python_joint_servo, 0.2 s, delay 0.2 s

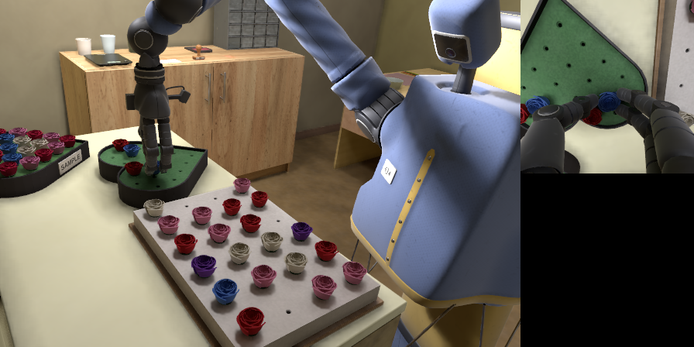R joints 140 26 -126 106 -67 39 63, 716 -126 857, 0 2 -100, -19 98 2, 28, tips 0 -26 176, 15 25 178, -15 25 178. Torso joints 305. Base. Camera 750 730 1256, -28 -85 -44, -96 28 8
arm.servo_j([2.448, 0.459, -2.192, 1.854, -1.170, 0.688, 1.104])
arm.gripper.move(0.028)
arm.move_thumb(0.000, -0.026, 0.176)
arm.move_index(0.015, 0.025, 0.178)
arm.move_middle(-0.015, 0.025, 0.178)
torso.move(0.305)
base.move(0.000, 0.000, 0.000)

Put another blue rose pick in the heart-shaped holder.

arm.servo_j([2.436, 0.465, -2.190, 1.864, -1.164, 0.673, 1.112])
arm.gripper.move(0.013)
arm.move_thumb(0.000, -0.019, 0.174)
arm.move_index(0.015, 0.019, 0.176)
arm.move_middle(-0.015, 0.019, 0.176)
